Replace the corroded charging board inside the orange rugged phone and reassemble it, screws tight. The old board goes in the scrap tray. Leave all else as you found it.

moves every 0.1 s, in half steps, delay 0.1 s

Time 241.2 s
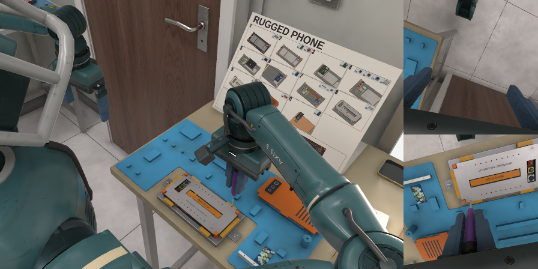C542 R522638360500600499427500568014e550589291 L435630413500600498415501553110e364581434

R500514500
R500508500500504500500
R500504500500544500500
R500504500500584500500
R500504500500606500500e498488497
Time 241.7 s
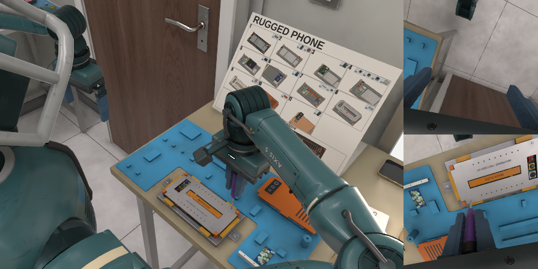C542 R522640360500600499438500578014e550590291 L435630413500600499415501553110e364581434

R500504500500610500500
R500504500500610500500
R500504500500612500500
R500504500500612500500e496486498
R500504500500612500500
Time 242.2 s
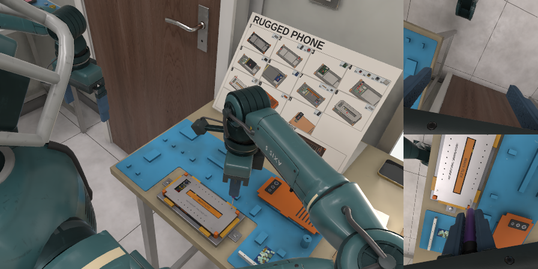C542 R522640360500600499531501595014e550587291 L435630413500600498415501553110e364581434

R500504500500610500500
R500504500500610500500e496486498
R500504500500612500500
R500504500500610500500
R500504500500610500500
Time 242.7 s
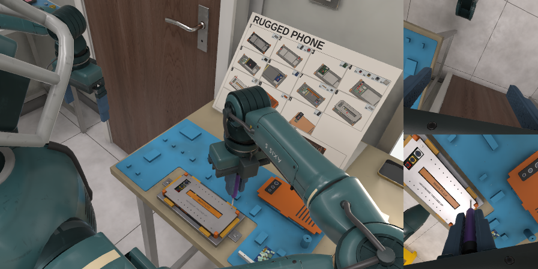C542 R522640360500600499597501525014e549583290 L435630413500600499415501553110e364581434

R500504500500610500500e494482499
R500504500500612500500
R500504500499612498500
R500504500499612498500
R500504500500610500500e493482500
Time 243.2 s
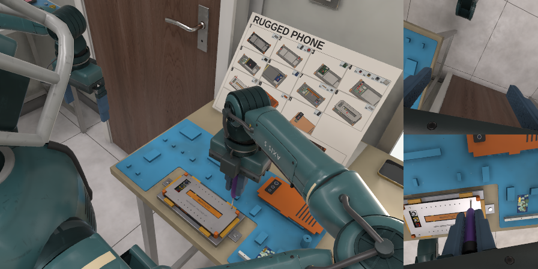C542 R522640360500600499573500432014e547580290 L435630413500600499415501553110e364581434

R500504500500610500500
R500504500500612500500
R500504500500612500500
R500504500500612500500e492480499
R499504498500610500500
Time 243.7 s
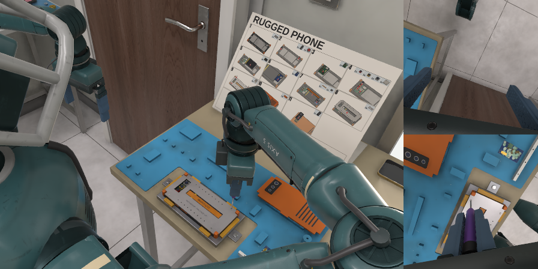C542 R522640360500600500491500400014e546575290 L435630413500600498415501553110e364581434

R500502500500600500500
R500492500500550500500
R500484500498492501500
R498484501500438500500
R500494500500404500500e504510499
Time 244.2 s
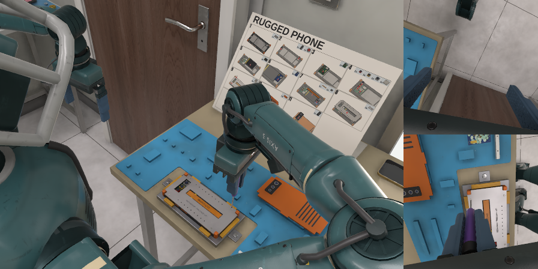C542 R522639360500600499439499420014e544572289 L435630413500600498415501553110e364581434

R500500500500390500500
R500500500500386500500
R500500500500386500500
R500500500500386500500e507514500
R500500500500386500500
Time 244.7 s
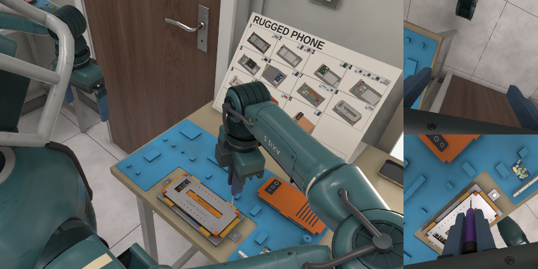C542 R522638360500600499541500409014e546577290 L435630413500600499415501553110e364581434

R500500500500386500500
R500500500500386500500
R500500500500388500500e504512499
R500500500500386500500
R500500500500386500500
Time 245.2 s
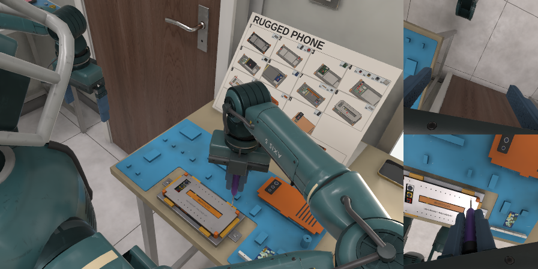C542 R522638360500600500598500478014e548581290 L435630413500600498415501553110e364581434

R500500500500384500500
R500500500500384500500e504512502
R500500500500386500500
R500500500500386500500
R500500500500386500500e502512503
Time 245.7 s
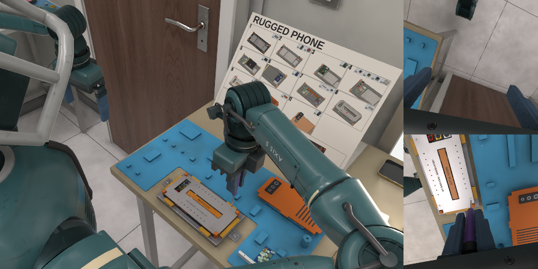C542 R522638360500600500560500580014e549585290 L435630413500600499415501553110e364581434

R500500500500386500500
R500500500500386500500
R500502500500386500500e502512503
R500502500499388498500
R500502500499394498500
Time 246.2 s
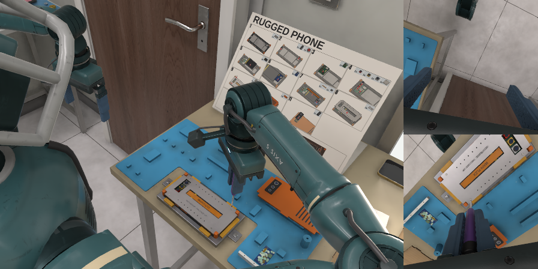C542 R522638360500600500461500592014e550588291 L435630413500600498415501553110e364581434

R500502500500430500500
hold
R500500500500496500500
hold
hold
R502506499500492500500
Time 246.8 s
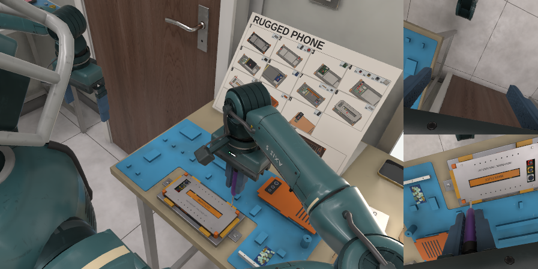C542 R522638360500600500427500569014e551590291 L435630413500600498415501553110e364581434

R502512499500486500500
R500512500498490501500
R500506500500496500500
hold
R500502500
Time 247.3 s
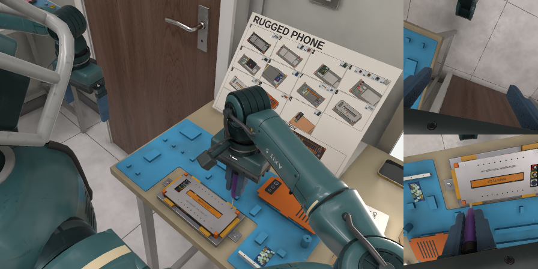C542 R522640360500600500423500563014e551592291 L435630413500600498415501553110e364581434

hold
hold
R500502500500544500500e497490500
R500504500500590500500
R500504500500612500500
R500506500500612500500
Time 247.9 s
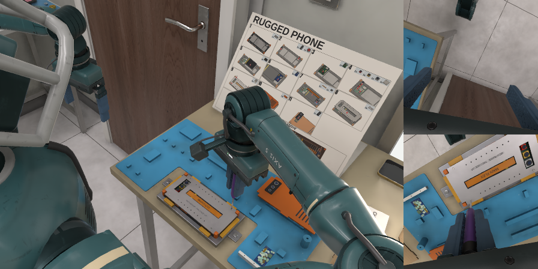C542 R522640360500600500455500589014e550590291 L435630413500600498415501553110e364581434

R500506500500612500500e498486497
R500506500500612500500
R500508500500612500500
R500508500500612500500
R500508500500614500500e498488497
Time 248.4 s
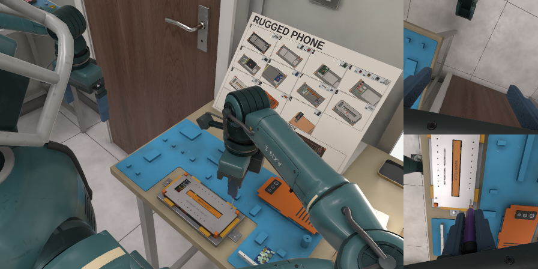C542 R522640360500600499543500590014e550587291 L435630413500600499415501553110e364581434

R500508500500614500500e496486498
R500508500500612500500e496486498
R500508500500612500500e497490500
R500508500500612500500e497490500
R500508500500612500500e497490500
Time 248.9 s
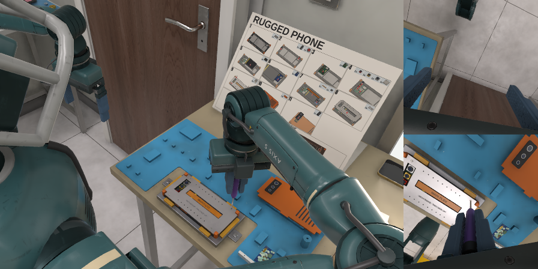C542 R522640360500600500599500511014e549584290 L435630413500600499415501553110e364581434

R500508500500612500500e496486498
R499508498500614500500e496486498
R499508498500612500500e496488498
R499508498498614501500e496488501
R500508500498614501500e496486501
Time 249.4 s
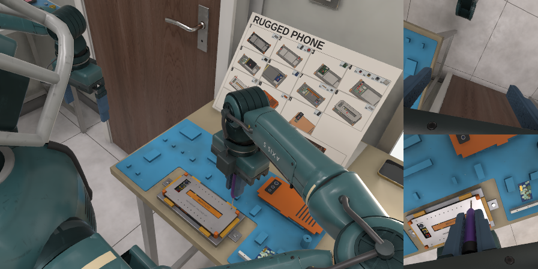C542 R522640360501600500554500416014e548580290 L435630413500600498415501553110e364581434

R500508500498604501500e496486501
R500504500500552500500
R500500500500502500500
R502498499500486500500
R502494499500484500500
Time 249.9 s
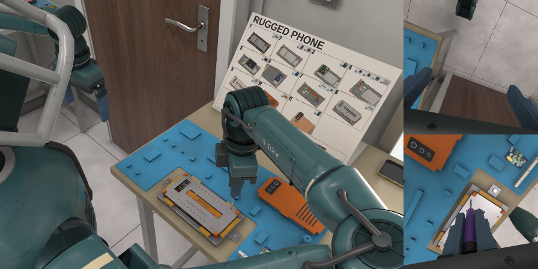C542 R522640360500600499507499400014e547577290 L435630413500600498415501553110e364581434

R500494500500452500500
R498500501500416500500
R500506500500420500500
R500508500500456500500
R500506500500520500500e497492500
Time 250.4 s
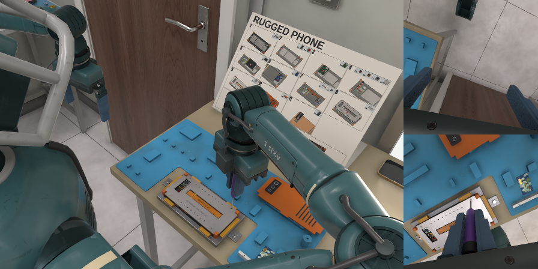C542 R522640360500600500554500416014e548580290 L435630413500600498415501553110e364581434

R500504500500570500500
R500494500500552500500
R499484498498506501500
R500484500500490500500
hold
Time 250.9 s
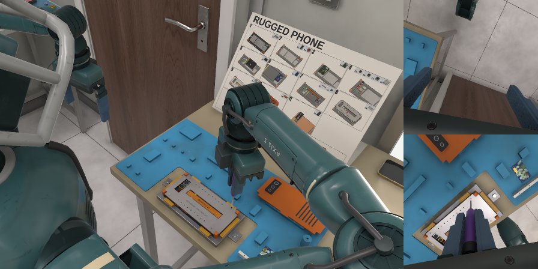C542 R522638360500600499533499406014e547578290 L435630413500600498415501553110e364581434

hold
hold
R485500483500486500500
R471500467500474500500
R465498459500468500500
R463498460498468501500
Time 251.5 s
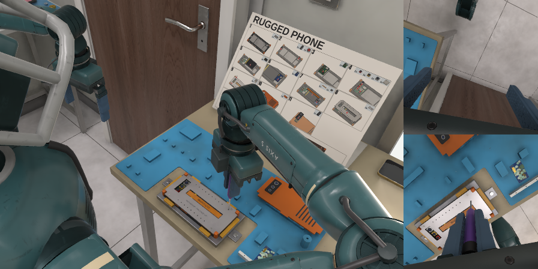C542 R520638358500600500539500408014e547578287 L435630413500600498415501553110e364581434

R463500460498468501500
R466500463498464501500
R478498477500436500500e502504489
R491500491500406500500e503508498
R500500500498392501500e506514501
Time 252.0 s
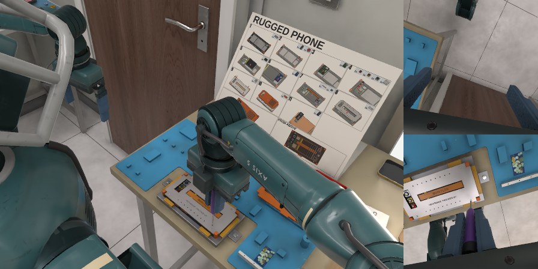C542 R511637348500600500567500426014e547579282 L435630413500600498415501553110e364581434

R501500502498388501500
R500500500500384500500
R500500500500384500500e506514501
R502500499500384500500
R500500500500388500500
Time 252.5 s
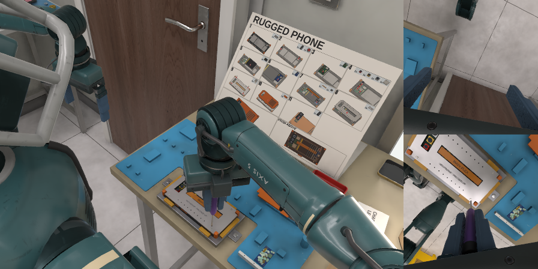C542 R511637348500600500596500527014e549583283 L435630413500600498415501553110e364581434

R499500498500388500500e504514502
R500500500500386500500
R500500500500386500500
R500500500500386500500e502510503
R500500500500384500500
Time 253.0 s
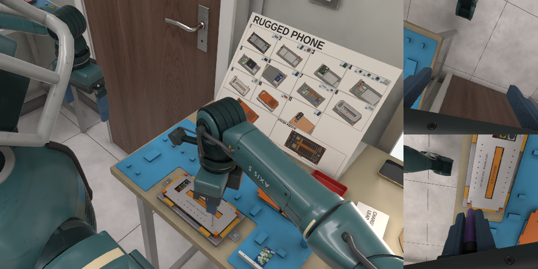C542 R511637348500600500526500597014e550588284 L435630413500600498415501553110e364581434

R500500500500384500500
R500500500500386500500
R500500500499386498500e504510502
R499502498499386498500
R499502498500386500500
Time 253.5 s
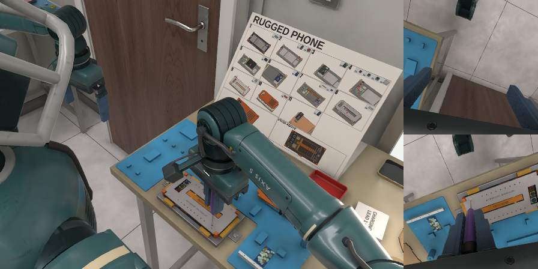C542 R511637348500600500429500571014e551591285 L435630413500600498415501553110e364581434

R500502500500386500500e502512503
R500502500500394500500
R500500500499432498500
hold
R500500500500496500500
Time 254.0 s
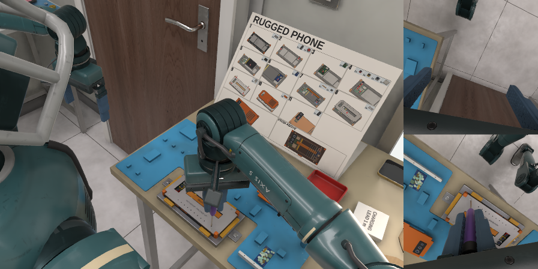C542 R510638347500600500400500490014e551594286 L435630413500600498415501553110e364581434

R500500500
hold
R500500500
R500506500
R500512500
R499514498
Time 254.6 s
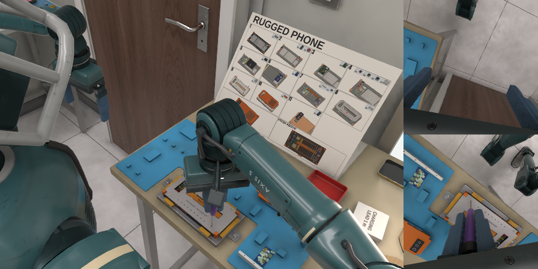C542 R511638347500600500401500486014e551595286 L435630413500600498415501553110e364581434

R499510498
R500506500
hold
hold
hold
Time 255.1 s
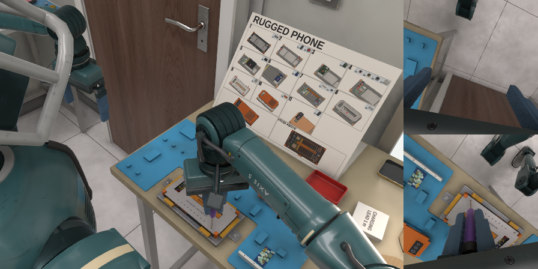C542 R510639347500600500401500486014e552595286 L435630413500600499415501553110e364581434

R500506500500544500500
R500506500500592500500e498488497
R498506501500614500500
R500506500500614500500
R500506500500614500500
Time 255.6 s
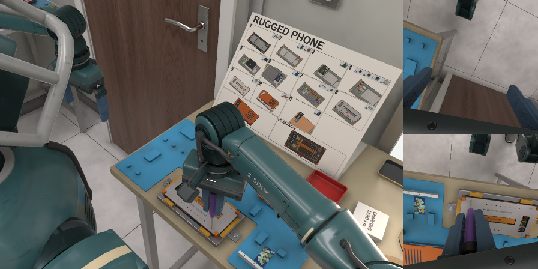C542 R510639347500600500411500546014e551593285 L435630413500600498415501553110e364581434

R500506500501616502500e496488495
R500506500501616502500
R500506500500614500500
R500506500500616500500e497486500
R500506500500616500500
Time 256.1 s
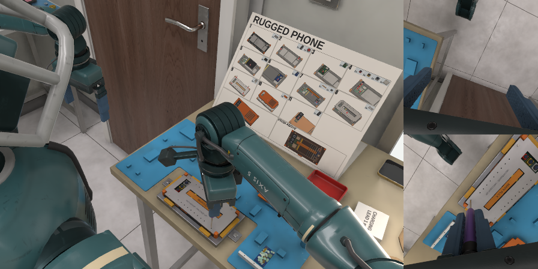C542 R510640348500600500495500600014e551591285 L435630413500600499415501553110e364581434

R500506500500616500500
R500506500500616500500e498488494
R500506500500614500500
R500506500500614500500
R500506500500616500500e498486497
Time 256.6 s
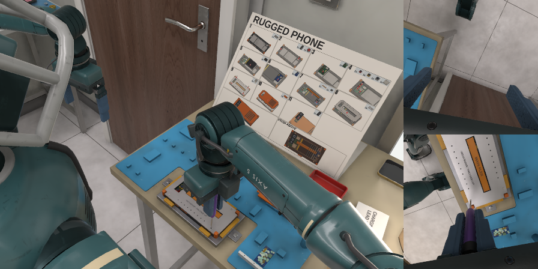C542 R510640348500600500583500555014e550587284 L435630413500600498415501553110e364581434

R500506500501616502500
R500506500500614500500
R500506500500616500500e496486498
R499506498500616500500
R500506497500616500500
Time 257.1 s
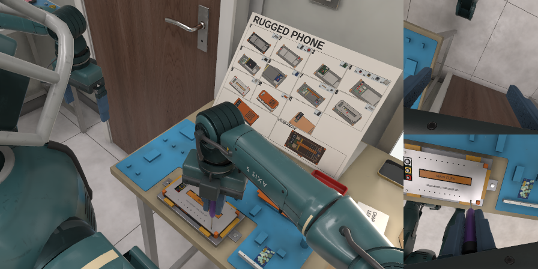C542 R510640348500600500589500455014e549583283 L435630413500600499415501553110e364581434

R500506497500614503500e494484495
R499506498500616503500
R499506498498616501500
R499506498498614501500
R500506500498616501500e493482500
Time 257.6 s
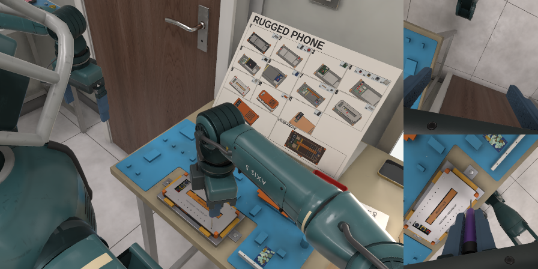C542 R510640348500600500507500400014e547579282 L435630413500600498415501553110e364581434

R500504500500604500500
R499494498500554500500
R499484498500494500500
R500484500500440500500
R500494500498408501500
